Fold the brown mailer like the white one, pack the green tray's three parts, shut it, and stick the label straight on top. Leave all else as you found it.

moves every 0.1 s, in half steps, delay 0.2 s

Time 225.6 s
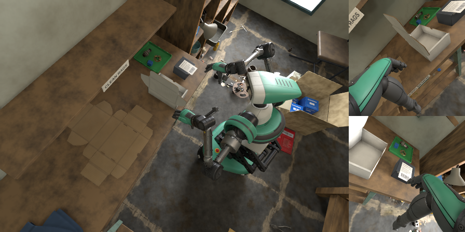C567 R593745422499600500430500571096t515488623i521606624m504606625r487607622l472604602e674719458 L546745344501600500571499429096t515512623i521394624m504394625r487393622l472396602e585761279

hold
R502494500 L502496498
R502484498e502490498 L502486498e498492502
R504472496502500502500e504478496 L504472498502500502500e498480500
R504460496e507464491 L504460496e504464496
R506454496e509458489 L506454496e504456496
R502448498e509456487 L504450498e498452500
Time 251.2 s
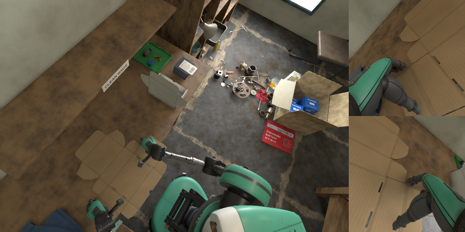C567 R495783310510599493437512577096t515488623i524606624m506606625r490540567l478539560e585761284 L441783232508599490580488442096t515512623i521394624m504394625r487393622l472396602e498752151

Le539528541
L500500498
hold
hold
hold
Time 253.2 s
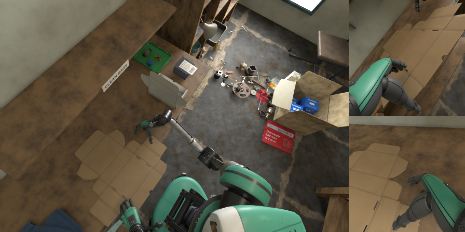C567 R488774328486577437422530555096t515488623i524606624m506606625r490540567l478539560e579754295 L481779227496600506551507414096t515512623i521394624m504394625r487393622l472396602e531756130

R483504511466506507500
R481506508466508505500
R478508506466510503500
R478508502466510503500e481480514
R478508500466508503500e485478517
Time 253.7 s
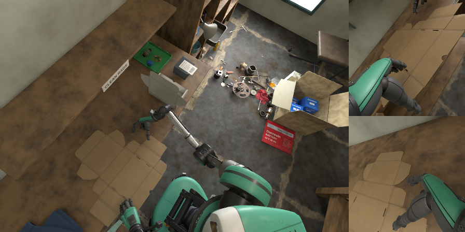C567 R484774331478553418420538546096t515488623i524606624m506606625r490540567l478539560e571749298 L481779227496600506551507414096t515512623i521394624m504394625r487393622l472396602e531756130

R480510502466508505500e481476518
R480510502468508505500e477478512
R486504501480506502500 L500500500
R494502498
hold
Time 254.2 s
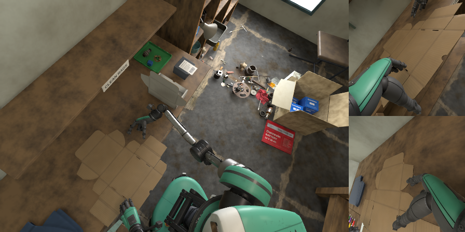C567 R478775331470524408421549538096t515488623i524606624m506606625r490540567l478539560e566743302 L481779227496600506551507414096t515512623i521394624m504394625r487393622l472396602e531755130

hold
hold
hold
Lt505497501i500498499m500499500
Lt533476502i501491496m500492499r500497499
Lt556446489i503475486m500475494r499488496l498496497
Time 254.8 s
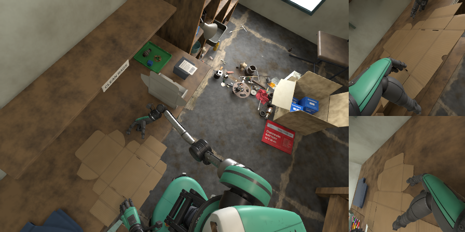C567 R477775330469521407422550538096t515488623i524606624m506606625r490540567l478539560e565743302 L481780227496600506551507414096t515512623i521394624m504394625r487393622l472396602e531755130

Lt552421469i505465476m500462484r497476488l494493495
Lt515413454i505472477m500466480r496473484l491487489
Lt486436462i503486486m500483488r497481487l491485486
Lm500492492r498490492l494489489
Lt488489494m500495495r499492492
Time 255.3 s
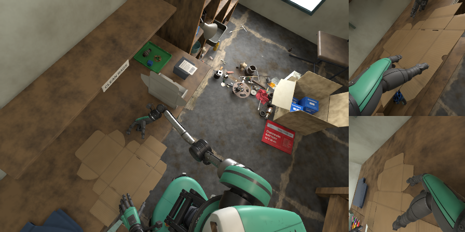C567 R477775330469521407422550538096t515488623i524606624m506606625r490540567l478539560e565743302 L481780227496600506551507414047t577418586i526361602m504353608r484366608l465388597e531755130

Lt492496499l498496496
L522508500502504502500t495498500l498495494
L560522503508506503500
L589530505510508505500t500499499
L599532504513510507500
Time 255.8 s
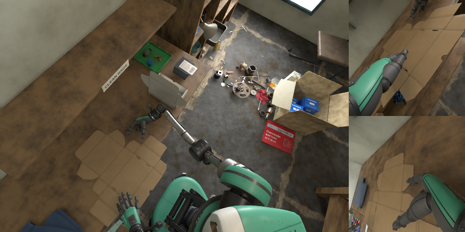C567 R477775331469521407422550538096t515488623i524606624m506606625r490540567l478539560e565743302 L484781227495600507549508413029t555397576i526360601m504346601r483356598l461380588e535754128

L595536505513510507500t500499499i500497496
L587538505510510505500
L567542505508508503500t501500500
L538546501t499500500
L514546501
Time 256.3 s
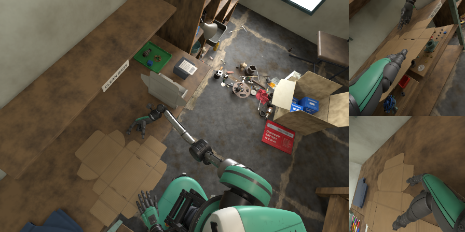C567 R477775330469521407422550538096t515488623i524606624m506606625r490540567l478539560e565743302 L506790229491598517542519411028t556396575i526360601m504346601r483355598l460379588e551747121

L502544502t497499500
L496540502t500499500
L494536502t500499500
L494532504t502501500
L492534505t501500500m500501501l501500500
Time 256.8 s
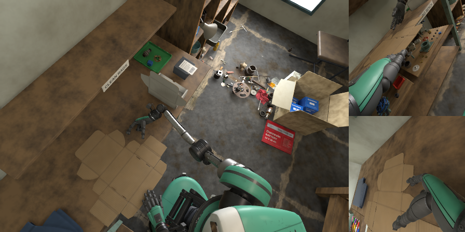C567 R477775330469521407422550538096t515488623i524606624m506606625r490540567l478539560e565743302 L510801230491598519540521411028t555396575i526360601m504346601r483355598l460379588e555746121

R491498487496500500500 L494526504t500500499l501500500
R473498462490502501500 Lt499500500m500501501
R459498443486504501500 L500502500t499500500m500501501l499500500
R457498437486504503500 Lt498499500l499497496
R470490448484502503500 Lt499499500l499497496
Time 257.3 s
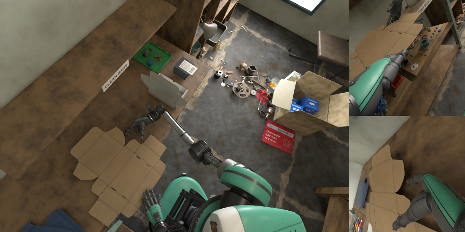C567 R474775327469518407422551536096t515488623i524606624m506606625r490540567l478539560e564744300 L509808231491598519540521411029t557397574i526360601m504346601r483355598l461380589e553748123

R489478467484502501500
R503478484488502501500 L500484500t501501500
R504488494494500500500 L502458498
L500440500t500500501
L494436506
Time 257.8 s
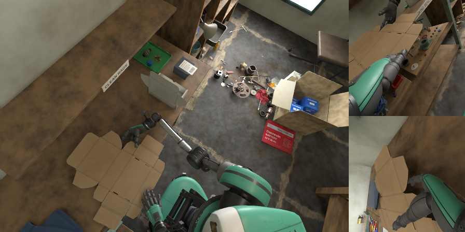C567 R468771316466506406422554532096t515488623i524606624m506606625r490540567l478539560e563748292 L509807231491598519540521411028t556396574i526360601m504347602r483355598l461380588e553748122

L478448526
L454468552e466548557
L437482571
L432488580
L438496573
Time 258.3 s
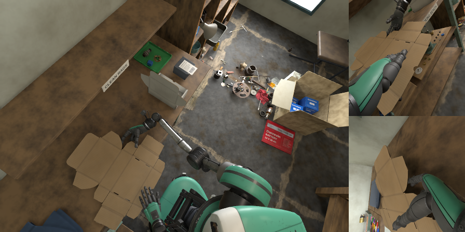C567 R468771315466505406422555531096t515488623i524606624m506606625r490540567l478539560e562748293 L505794236491598519540521411028t556396575i526360601m504347602r483355598l461380588e550752127

L444506559
L457518543
L466530531
L477538518
Ri500499500 L490544505
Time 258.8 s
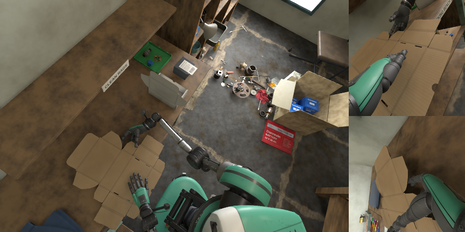C567 R468771316466505406422555531096t515488623i524606624m506606625r490540567l478539560e562748293 L488795254492598519540521411028t555396575i526360601m504347602r483355598l461380588e535763147

R500498500 L498550498r499500500
L502556494r499501501
L502554494i501499498m499502503r499502502
Ri501496501 L502544494l499498497
Ri502496501 Li501504504m499505506r499504505
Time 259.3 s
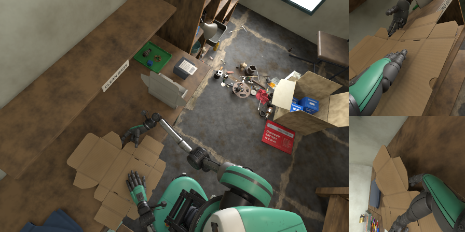C567 R469771315466505406422555531096t515488623i522608623m506606625r490540567l478539560e562747293 L486803256488596525539527412033t555396575i526355595m505342596r482351593l461378587e536763146

Ri503494502 Li501504504m499505507r499505506l500503502
Ri503492503 Li501505505m499506508l499500499
R489498493500492502500i503491503 Li501505505m499507509r500506507l499500498
R476496476500478502500i502491503 Li501506505m499508510r500506507l499500498
R481486465502466504500i502491502 Li502506505m500509511r500506508
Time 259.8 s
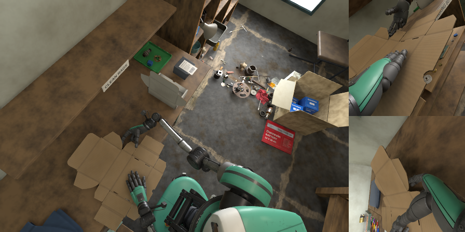C567 R469771315466505406422555531096t515488623i522606624m506606625r490540567l478539560e562747293 L486805256487596526539529413034t555396575i526353593m504341595r482351592l461377586e536762146

R507474467506464506500i502491502 Li503505504m500510512r500506508l500500498
R536464471509468509500e512508505 Lt500500499i502507506m500511512r500508509l500500498
R556458470509474511500i501496501e546536500 L504526494483500491500i502506507m500512513l500500501
R562466471509478515500i499508499e560542501 Li502506507m500512514r500509510
R556482476508482523500i499510498e556534502 Li502506508m500513514r500510511l500500501
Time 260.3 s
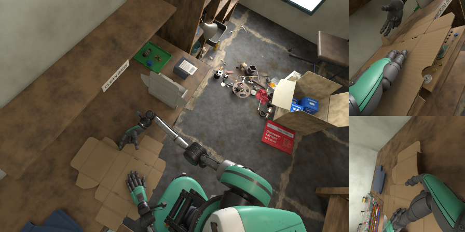C567 R470766308490508401415551513096t515488623i525595627m506606625r490540567l478539560e558741297 L486805256487596526539529413034t555396575i527354591m504342596r482352593l460377583e536763146

R547498480508482529500i499509498e544524501 Lm500514515r500510511l500501501
R541506485508482531500 Li502507508m500515516r500511511
R537512487510480529500 Li501507508m500515516r500511512
R535514487510480529500 Li501507508m500516516r500511512
R535518487510482531500 Li501507508m500517517r500511512
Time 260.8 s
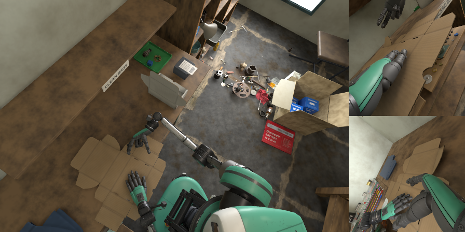C567 R486762301506518402404528500096t515488623i524605625m506606625r490540567l478539560e572750296 L485804256487596526539529413032t555396574i527355594m504344598r482354595l460378585e536763146

R537524485510484531500 Lm500517517r500512512
R537528483510486531500 Li501507508m500518517r500511511
R539534481509488533500 Li502505506m500518517
R542540479504492530500 Li502505506r501511510
R542546475502494522500e545520484 Li501507508m500518517
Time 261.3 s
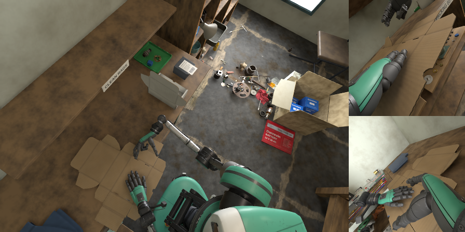C567 R497768297513531406401500486096t515488623i524604625m506606625r490540567l478539560e578755293 L485804257486596526539530413031t555396574i527356596m504345600r482355597l460378585e536763146

R532538479499496512500e540512495
R515518491e522504500 Lm500519517
R489490509500506496500 Lm500519517r500511511
R462460525501516486500
R459448543507522483500
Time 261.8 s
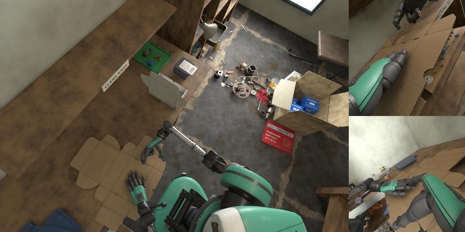C567 R505776292512534407403486482096t515488623i524604625m506606625r490540567l478539560e585758290 L485804257487595526539530413030t555396574i527356597m504346601r482356598l460378585e536763146

R478460556515520489500 Lm500519517r501510510
R501478564524518496500
R515486569528516502500 Lr501510509
R517494569530516502500
R507500564530516502500 Lr500509509
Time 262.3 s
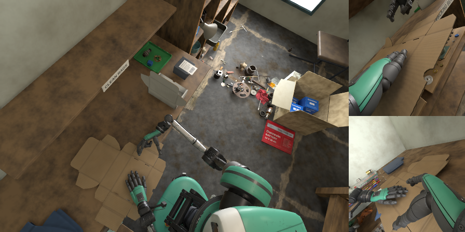C567 R499767304501543410400495497096t515488623i524604625m506606625r490540567l478539560e586755296 L485804257486595527539530413030t555396574i527357597m504346601r482356598l460378585e536763146

R494506551524518496500 Lm500520518
R481512536515522487500
R470516526509526481500 Lr501509509
R460518521506528479500
R455520518506528477500
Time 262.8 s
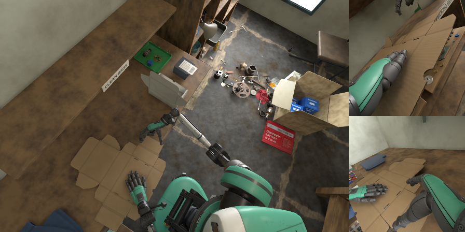C567 R500768319489563423401498513096t515488623i524604625m506606625r490540567l478539560e591753300 L485804257486595527539530413030t555396574i527357597m504346601r482356598l460378585e536763146

R453522516506528477500
R455522516506528479500 Lr501509508
R455522516506528479500 Lm501521518
R465518513505522484500 Lr500508508
R481508508 Lr501509509
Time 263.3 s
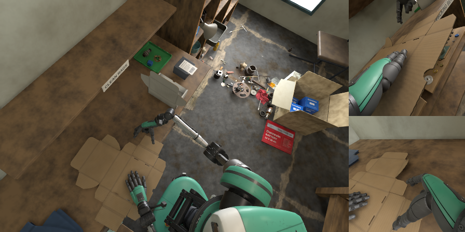C567 R488774325483571431410517540096t515488623i524604625m506606625r490540567l478539560e585751301 L485804257486595527539530413030t555396574i527357597m504346601r482356598l460378585e536763146

Lm500521518
Li500506506r500508508
hold
Lr500507508
hold
R496504502 Lm500522518r501507507
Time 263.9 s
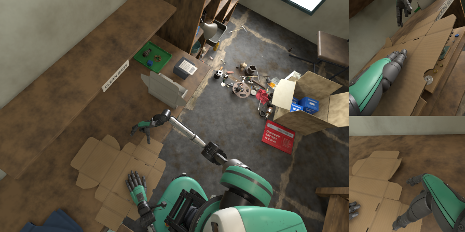C567 R484775326481573434414520547096t515488623i524604625m506606625r490540567l478539560e584751302 L485804257487595527539530413030t555396574i527357597m504346601r482356598l460378585e536763146

Lr501507507
hold
R496502500
Lm501522519
R492498501502500498500 Lr501507506
R464480497513496491500
R431460491525490484500
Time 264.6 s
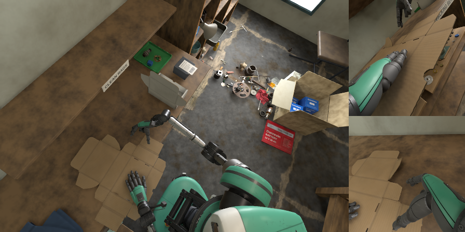C567 R484776326481573434414520547096t515488623i524604625m506606625r490540567l478539560e583751302 L485804257486595527539530413030t555396574i527357597m504346601r482356598l460378585e536763146

R415452487529488482500 Li501505506r501507507
R413458485531490482500 Lr500506507
R412476475533490481500 Lr500506507
R413496467531492482500 Li500505506r500507507
R425518466527494484500 Li500506506m500523520r500507507
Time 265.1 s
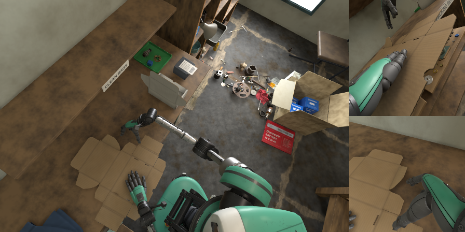C567 R469767324496586449413522544096t515488623i524604625m506606625r490540567l478539560e567741305 L485804257487595527539530413030t555396574i527356597m505346601r483356598l460378585e536763146

R444534472521494488500
R469550486 Li500507507
R490560501504500500500 Li500506506m500524520r500506507
R503558510
R503550512
